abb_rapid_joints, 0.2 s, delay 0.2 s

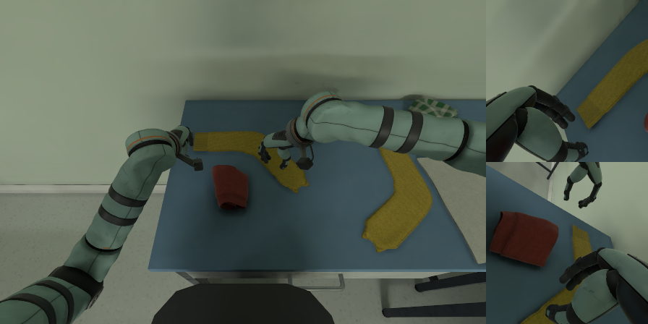R joints 68 53 -67 111 86 -68 36, 459 -81 898, -7 -10 -99, 56 82 -12, 31, tips 13 18 104, 18 61 105, 3 61 105. L joints 25 18 -19 118 33 -103 61, 506 149 890, 19 0 -98, -98 3 -19, 30, tips 12 -18 104, 18 -60 105, 3 -61 106. Torso joints 250. Base. Head 0 48. Camera 132 0 1366, 57 0 -82, 0 -100 0
T_ROB_R: MoveAbsJ [67.8,52.9,-66.6,110.9,85.6,-67.8,36.1], vmax, fine, tool0;
T_ROB_R: g_MoveTo 30.7;
T_ROB_R: Set_thumb [12.6,17.5,104.2];
T_ROB_R: Set_index [17.7,60.7,104.9];
T_ROB_R: Set_middle [3.3,61.0,105.2];
T_ROB_L: MoveAbsJ [25.1,17.8,-19.1,118.3,33.4,-102.7,61.4], vmax, fine, tool0;
T_ROB_L: g_MoveTo 30.0;
T_ROB_L: Set_thumb [12.4,-17.9,104.4];
T_ROB_L: Set_index [18.0,-60.2,105.4];
T_ROB_L: Set_middle [2.9,-60.9,105.7];
Set_torso [250.2];
Set_base [0.0,0.0,0.0];
Set_head [0.0,48.1];

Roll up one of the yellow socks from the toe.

T_ROB_R: MoveAbsJ [59.6,58.2,-64.2,113.8,75.2,-60.5,38.9], vmax, fine, tool0;
T_ROB_R: g_MoveTo 30.9;
T_ROB_R: Set_thumb [12.5,17.0,104.2];
T_ROB_R: Set_index [17.7,61.1,105.0];
T_ROB_R: Set_middle [3.3,61.4,105.3];
T_ROB_L: MoveAbsJ [36.2,15.2,-17.1,99.1,36.6,-100.7,59.3], vmax, fine, tool0;
T_ROB_L: g_MoveTo 29.7;
T_ROB_L: Set_thumb [11.9,-17.6,104.3];
T_ROB_L: Set_index [18.0,-60.1,105.4];
T_ROB_L: Set_middle [2.9,-61.4,105.4];
Set_base [0.1,0.0,0.0];
